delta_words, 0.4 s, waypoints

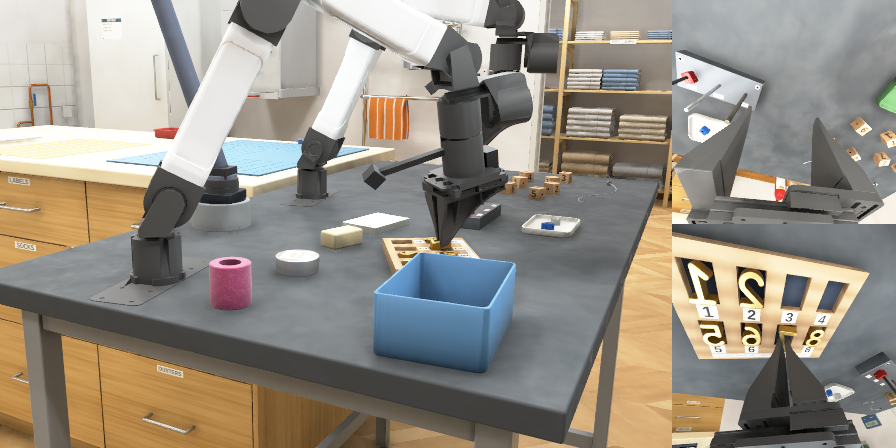R 153 239 943, 16 97 19, -41 -11 91, 3. L 270 152 1315, -1 100 0, 30 1 95, 75. Camera 271, 0 23 97, 100 -1 0

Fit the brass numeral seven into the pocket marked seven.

R left 1 down 2 near 2 tipleft 1 close 3
